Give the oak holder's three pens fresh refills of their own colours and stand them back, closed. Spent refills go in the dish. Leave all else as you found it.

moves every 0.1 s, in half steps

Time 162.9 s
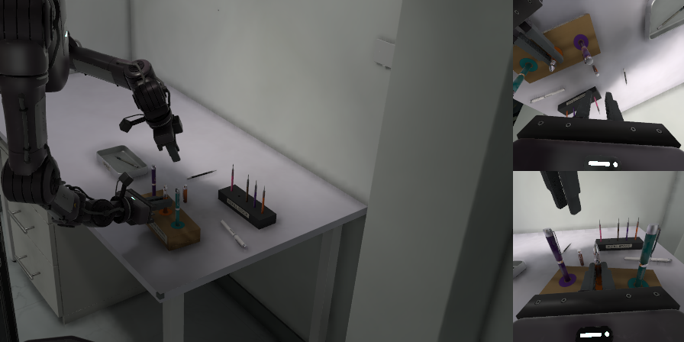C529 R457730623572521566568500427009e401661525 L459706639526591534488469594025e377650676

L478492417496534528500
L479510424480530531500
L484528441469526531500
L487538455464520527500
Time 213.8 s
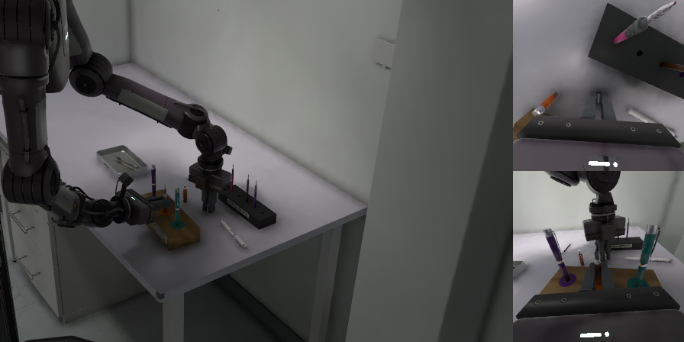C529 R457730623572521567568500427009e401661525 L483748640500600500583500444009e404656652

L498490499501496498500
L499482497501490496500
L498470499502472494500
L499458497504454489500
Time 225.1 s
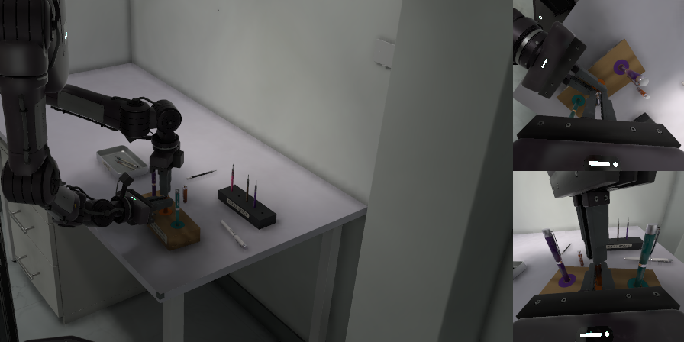C529 R457730623572521566568500427009e401661525 L455723621499600500521500598009e371660640

L497502501
L497500501
hold
hold
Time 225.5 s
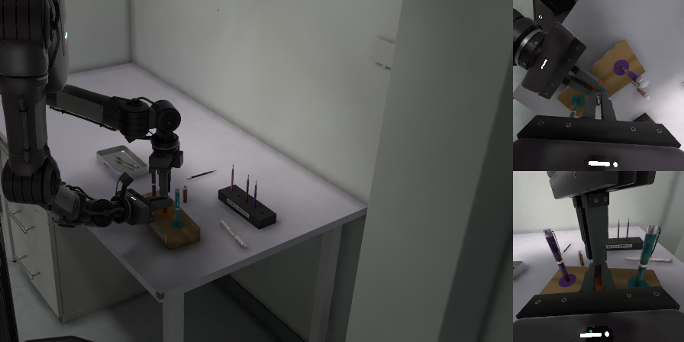C529 R457730623572521567568500427009e401661525 L454724621500600500521500598009e371660639

L498500499500546500500
L498500499500594500500
L498500499501612498500
L498500499500612500500
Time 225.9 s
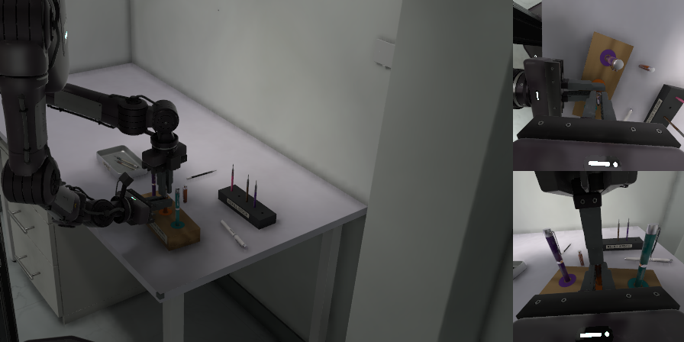C529 R457730623572521567568500427009e401661525 L455724621500600500577500563009e368660640

L498500499500612500500
L498500499500610500500
L498500499500610500500
L498500499500612500500
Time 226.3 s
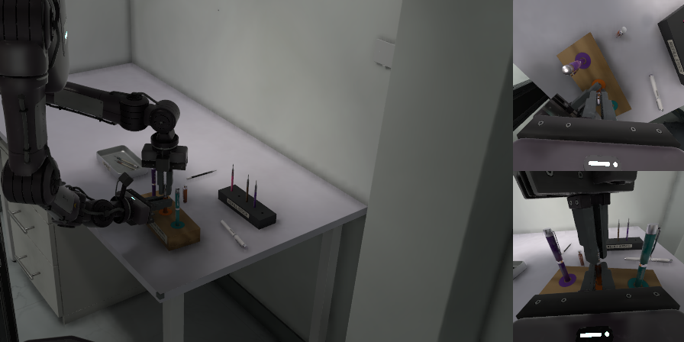C529 R457730623572521567568500427009e401661525 L455724621500600500599500484009e367660641

L498500499500612500500
L498500499500610500500
L498500499500610500500
L496500499502612501500
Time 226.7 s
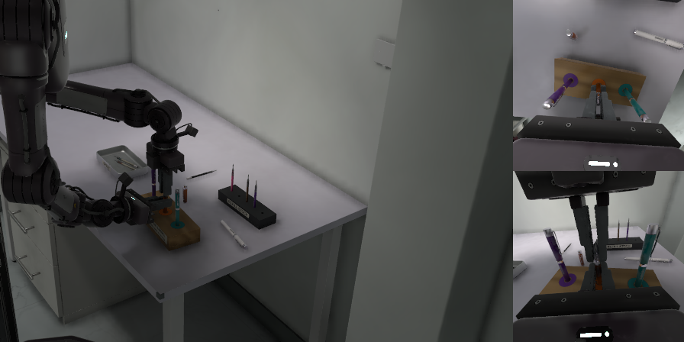C529 R457730623572521567568499427009e401661525 L455724621500600500553500415009e367660641

L496500500502612501500
L497500501500612500500
L497500501500610500500e523504500
L497500501502610501500
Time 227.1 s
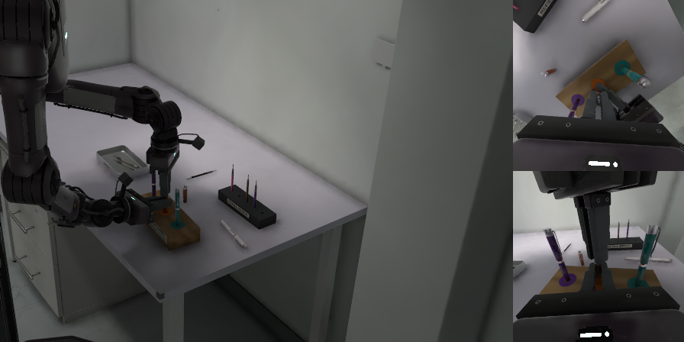C529 R457730623572521567568499427009e401661525 L455724621500600499472499404009e370660641

L497500501502612501500
L497500503502612501500
L497500503500610500500
L497500503500610500500
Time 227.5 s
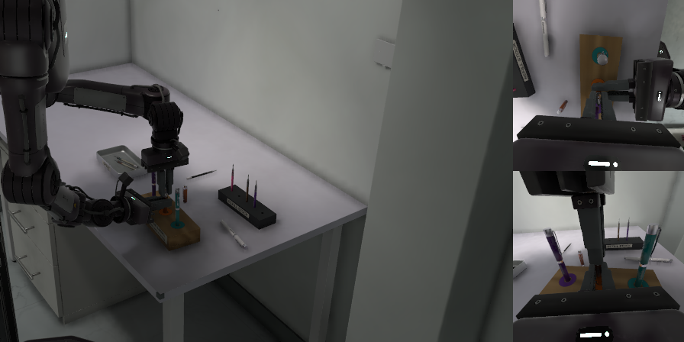C529 R457730623571522567568499427009e401661525 L455724621500600499409500458009e376661642

L497500503503612499500e515500512
L497500503503612499500e504500508
L497500503502612501500e501500503
L499500504502610501500e502498501
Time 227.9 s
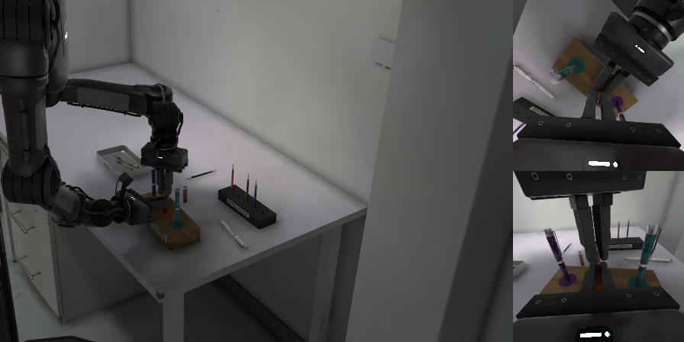C529 R457730623572521567568499427009e401661525 L454724621500600500409500541009e378661643

L499500504502610501500e503500503
L499500504500610500500e502502501
L499500504500612500500e501502503
L499500502503612499500e501500503
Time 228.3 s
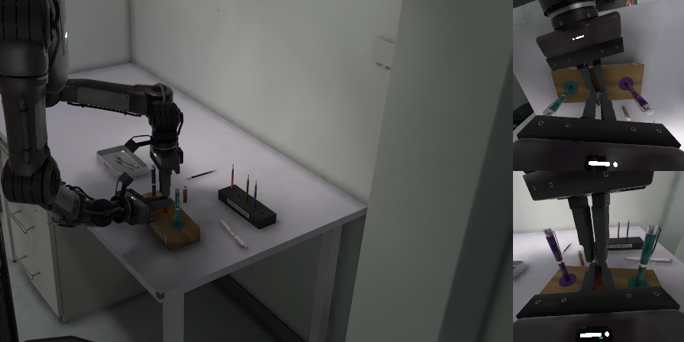C529 R457730623571521567568500427009e401661525 L454724621500600499471501596009e378661643

L499500502503612499500e500500504
L499500502500610500500e501500503
L499500502500610500500e505500504
L499500502500604500500e506500502
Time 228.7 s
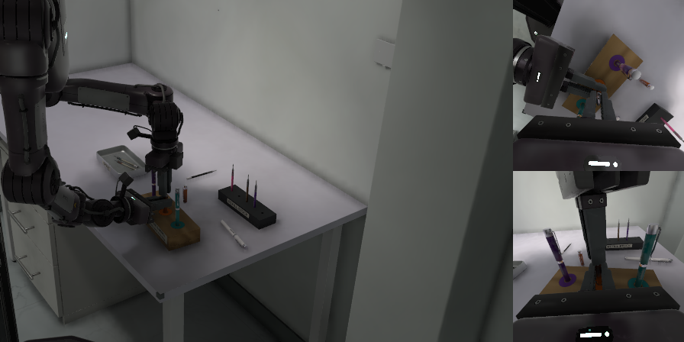C529 R457730623572521567568500427009e401661525 L454724621500600500552500586009e378661643

L500496500500564500500
L498492499502522501500
L498492499
hold
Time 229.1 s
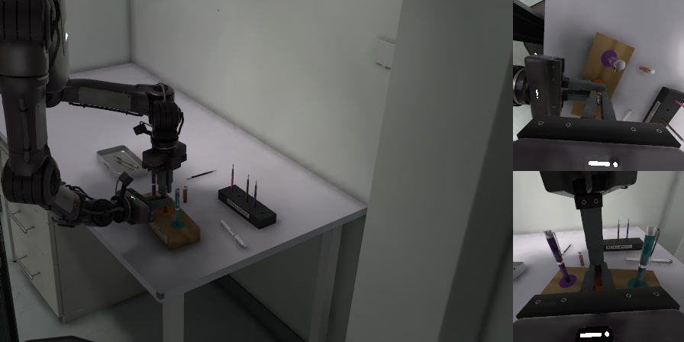C529 R457730623572521567568500427009e401661525 L454723621500600500567500574009e378661642

hold
L500498500
L500500500500498500510
L500500500500498500507
hold
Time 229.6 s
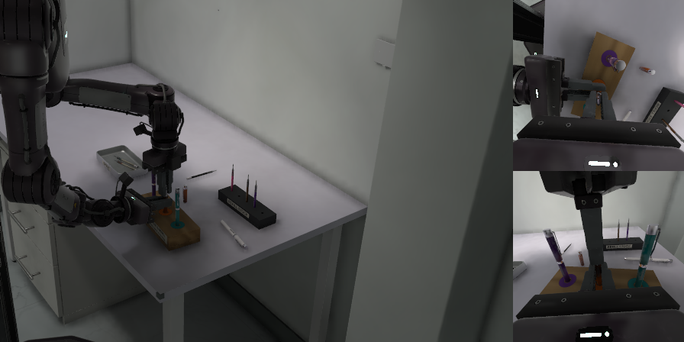C529 R457730623572521567568500427009e401661525 L454724621500600500567500574009e379661643

hold
hold
hold
L496498499500492500500
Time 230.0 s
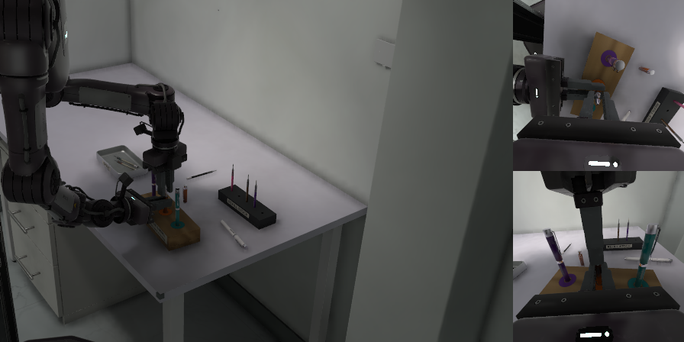C529 R457730623572521567568500427009e401661525 L455723621500600500566500575016e379661643

L496498499500450500500
L499500497501406498500
L499500497501386498500
L498498499500382500500
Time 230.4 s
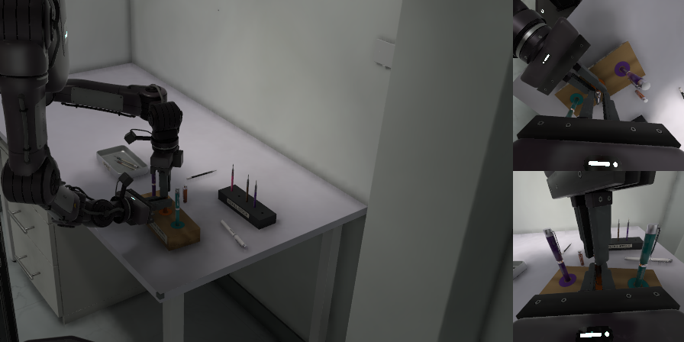C529 R457730623572521567568500427009e401661525 L455723621500600500503500600016e374661642

L498498499500382500500
L498498499500384500500
L498500499501384498500
L498500499501382498500
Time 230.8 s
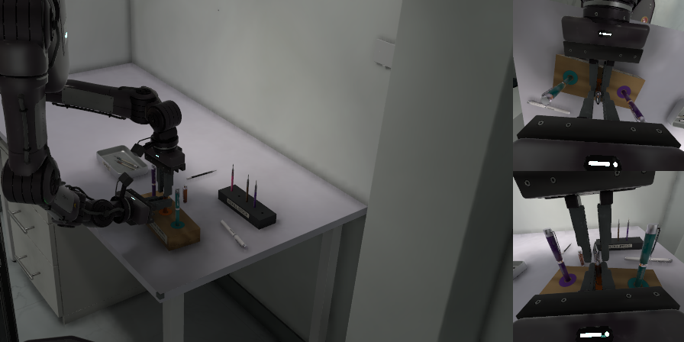C529 R457730623572521567568500427009e401661525 L454723621500600500424500565016e369660641

L500498500500382500500
L498498499500382500500
L498500499500382500500
L498500499500382500500
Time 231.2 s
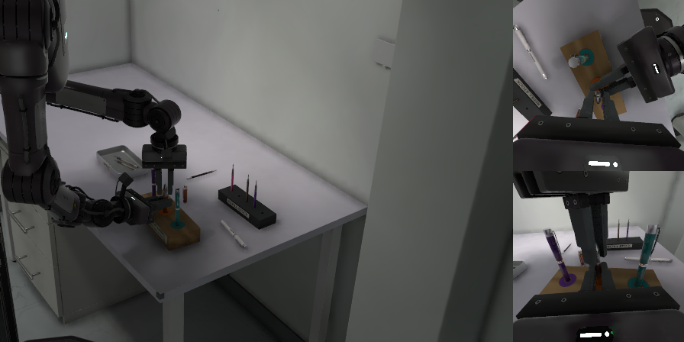C529 R457730623572521567568500427009e401661525 L454723621500600499402500480016e367660641

L499498497500384500500
L498498499502384501500
L500498500502382501500
L500500500500382500500
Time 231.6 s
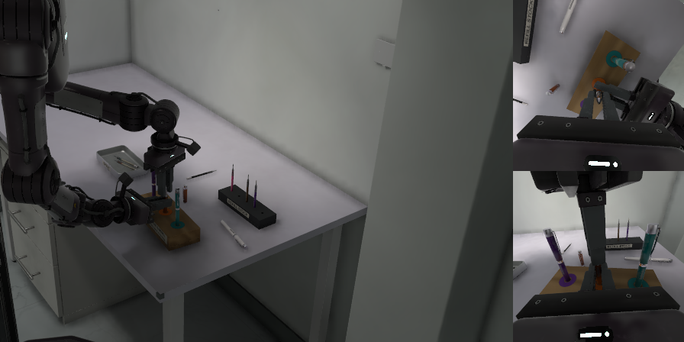C529 R457730623572521567568500427009e401661525 L455723621500600500454500411016e367660641

L498500499500382500500
L498498499500382500500e520504493
L498498499500382500500
L498500499500384500500
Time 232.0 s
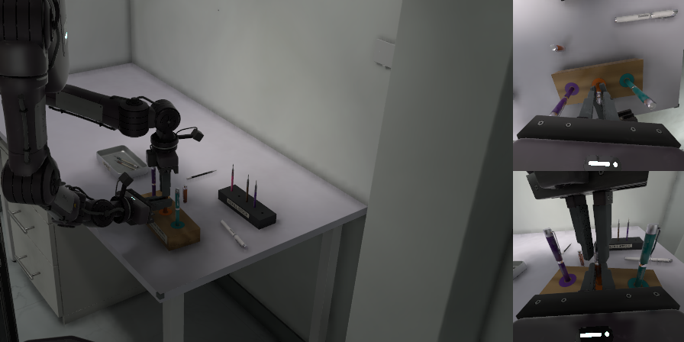C529 R457730623572521567568500427009e401661525 L455723621500600499541499409016e370660639

L498500499502384501500
L498498499502382501500
L500498500500382500500
L498500499500382500500e517500483
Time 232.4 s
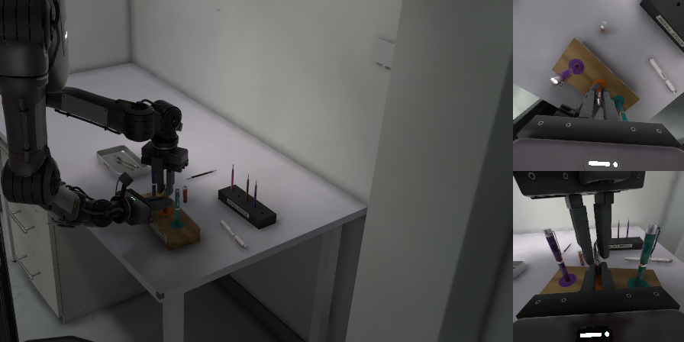C529 R457730623572521567568500427009e401661525 L455723621500600500597500475016e375661636

L498498499500384500500e506500496
L497498501500392500484e502500501
L497500501500432500500
L498500499500476500500
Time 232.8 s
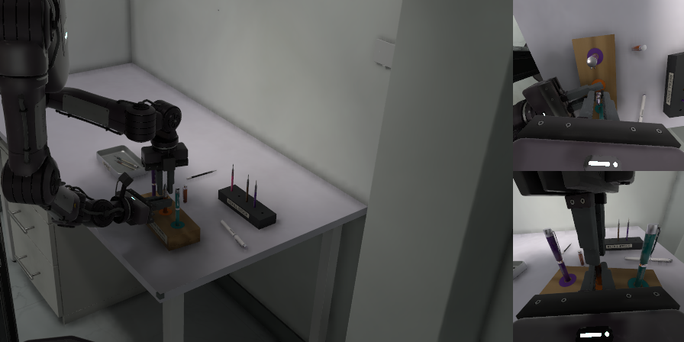C529 R457730623572521567568500427009e401661525 L454723621500600500593500538010e376661635

hold
hold
hold
L498498499500508500500
L498498499500550500500
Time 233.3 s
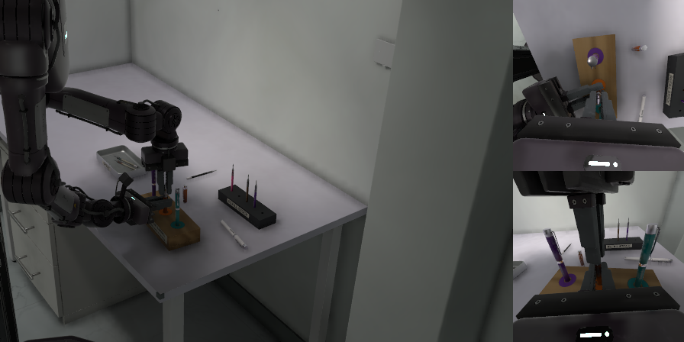C529 R457730623572521567568500427009e401661525 L454723621500600500593500536009e376661635

L498498499500594500500
L498498499500614500500
L498498499500618500500
L498498499500618500500
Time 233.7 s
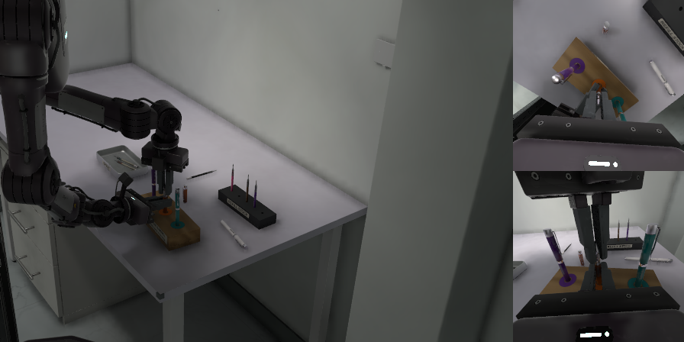C529 R457730623571521567568500427009e401661525 L455723621500600500591500458009e372660639

L498498499500616500500
L496498499500616500500
L496498500500618500500
L496500500500618500500
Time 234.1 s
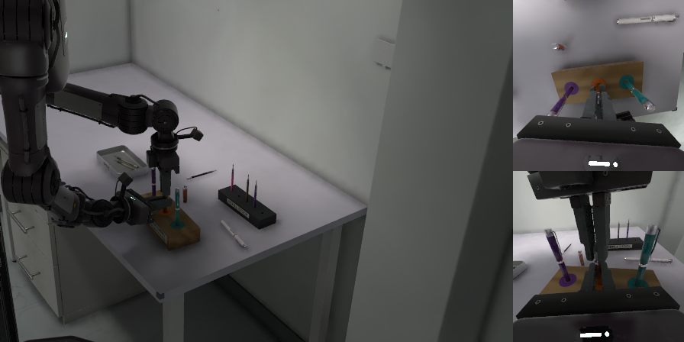C529 R457730623572521567568499427009e401661525 L455723621500600500524500403009e368660640

L496500500500616500500
L496498500502616501500
L497498501502618501500
L497498503502618501500
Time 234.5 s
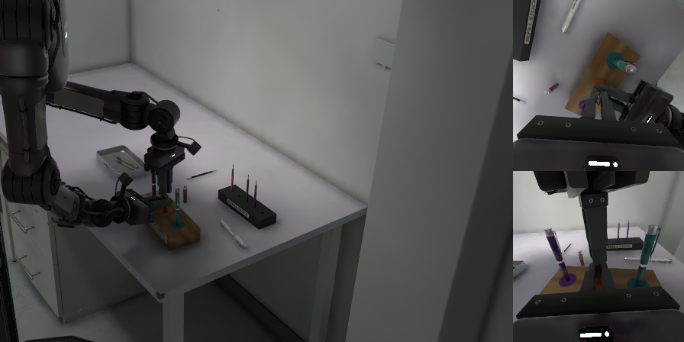C529 R457730623572521567568499427009e401661525 L455723621501600500439500421009e367660641

L497498503502616501500
L497500503502616501500
L497500503502618501500
L499498504502618501500
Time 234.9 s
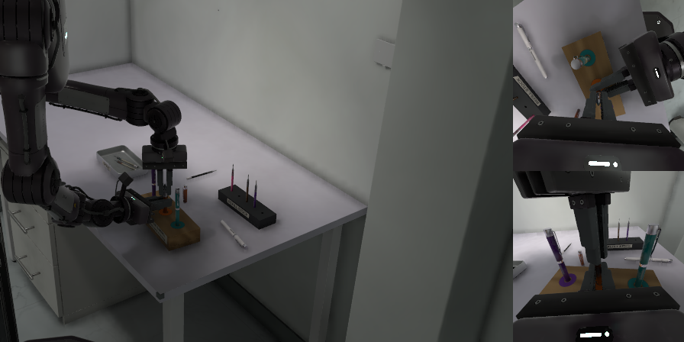C529 R457730623572521567568499427009e401661525 L455724621500600500400500499009e368660641

L499498504502616501500
L499498504500616500500
L499498504500616500500
L499498502502618501500
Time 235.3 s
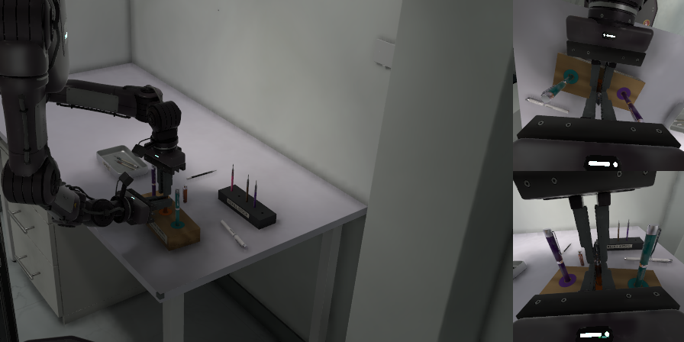C529 R457730623572521567568499427009e401661525 L454723621500600499436501577009e372660641

L499498502502618501500
L499498502500616500500
L499498502500616500500e514500507
L500500500501618498500e503500503
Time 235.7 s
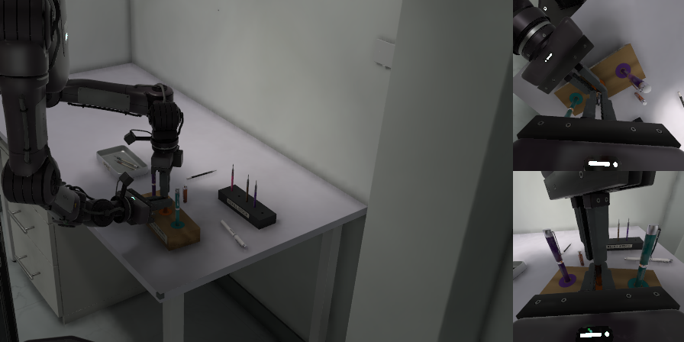C529 R457730623571521567568500427009e401661525 L454724621500600500520500598009e378661642

L498498499501610498500e506502502
L500498500500568500500
hold
hold
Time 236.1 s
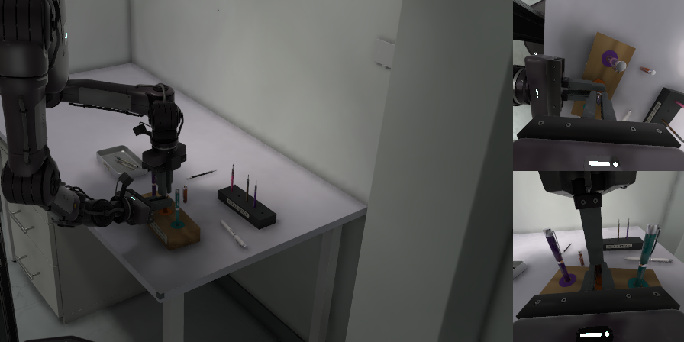C529 R457730623572521567568500427009e401661525 L454724621500600500567500574009e379661643

hold
L498498499500500500510
L498498499500500500507
hold
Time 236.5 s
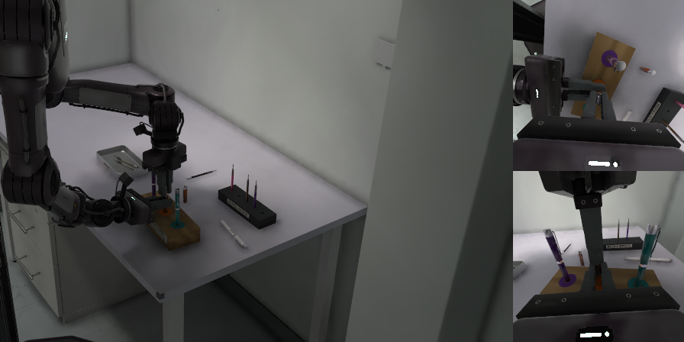C529 R457730623572521567568500427009e401661525 L454724621500600500567501574009e379661642

hold
hold
hold
L498498499501492498500
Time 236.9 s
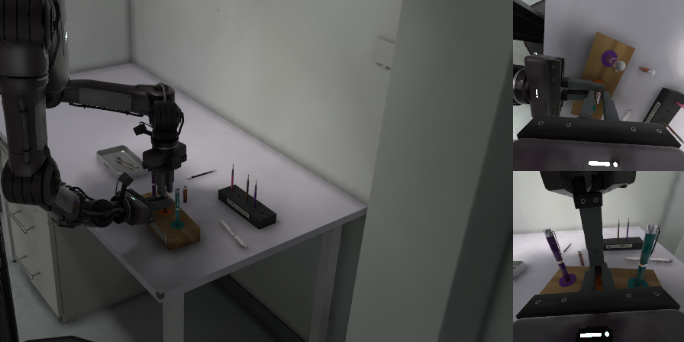C529 R457730623572521567568500427009e401661525 L455723621500600500566500575016e379661642

L499498497501450498500
L498498499500406500500
L498498499500386500500
L498498499500382500500
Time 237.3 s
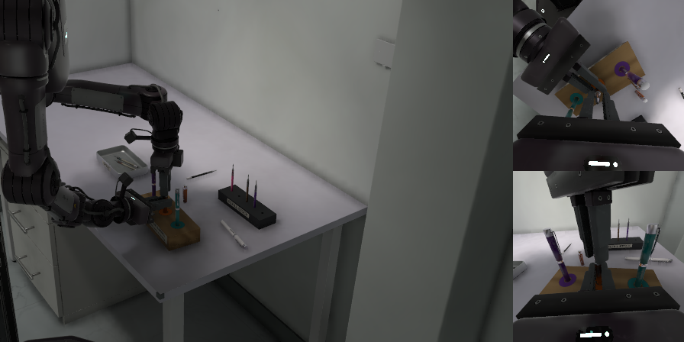C529 R457730623572521567568500427009e401661525 L455723621500600500502500600016e374661641

L496500499500382500500
L499500497500384500500
L500500500500384500500
L498498499500382500500
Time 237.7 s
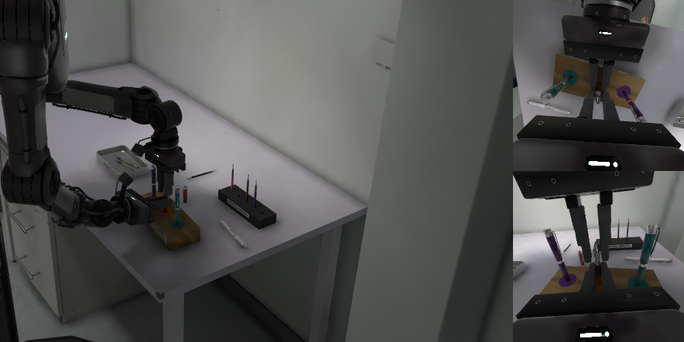C529 R457730623572521567568500427009e401661525 L455723621500600499423500564016e369660640

L498498499503382499500
L498498499502382501500
L498500499500384500500
L499500497501384498500
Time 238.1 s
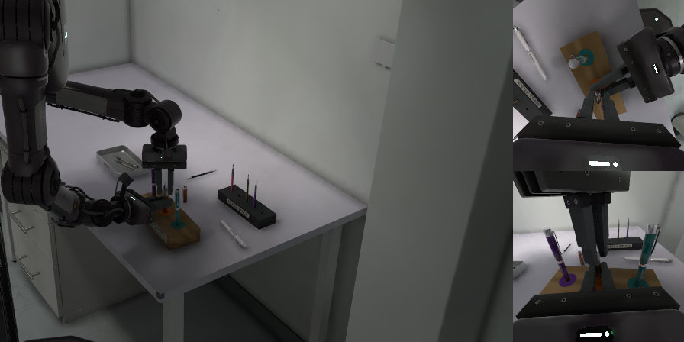C529 R457730623572521567568500427009e401661525 L454723621500600500402500481016e367660641

L500498500501382498500
L500498500500382500500
L498500499500382500500
L498500499500382500500
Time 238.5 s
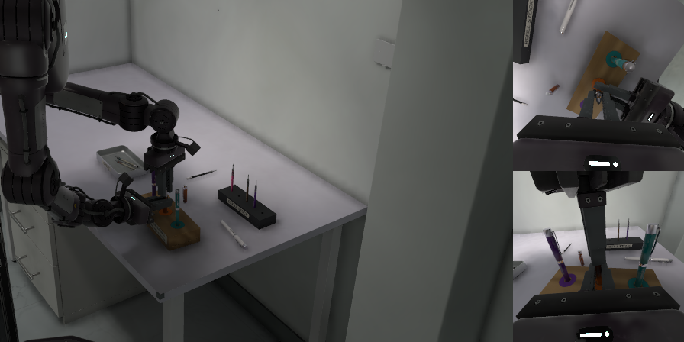C529 R457730623572521567568500427009e401661525 L454723621500600500454500411016e367660641

L498498499500382500500
L498498499500384500500e521502491
L498498499500384500500
L498498499500382500500
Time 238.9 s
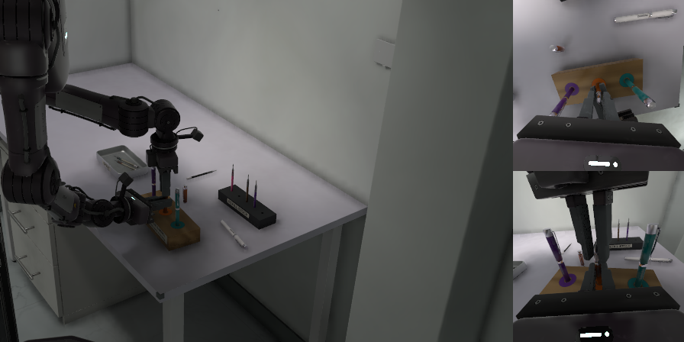C529 R457730623572521567568500427009e401661525 L455723621500600500541500409016e370660639

L498500499500382500500
L498500499500382500500
L500498500500382500500
L498498499499384502500e521500491
